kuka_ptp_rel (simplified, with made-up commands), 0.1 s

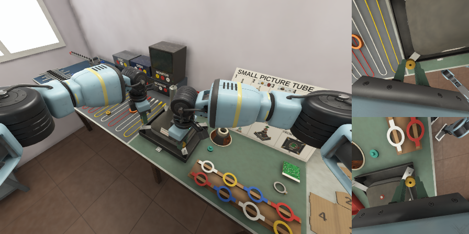R joints 114 15 -97 88 -93 82 -162, 508 -28 103, -1 0 -100, -82 58 0, 25. L joints 116 16 -103 55 -83 79 159, 646 146 103, 0 0 -100, -86 -51 0, 23. Torso joints 405. Base. Head 0 44. Camera 196 0 553, 72 0 -70, -1 -100 0

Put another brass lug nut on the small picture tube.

R: PTP_REL {A1 -0.60, A2 0.93, A3 -0.45, A4 1.35, A5 -0.75, A6 -0.59, A7 0.54}
R: GRIP(19.4)
L: PTP_REL {A1 -0.24, A2 1.60, A3 -0.25, A4 2.12, A5 -0.40, A6 -0.66, A7 0.55}
L: GRIP(19.4)
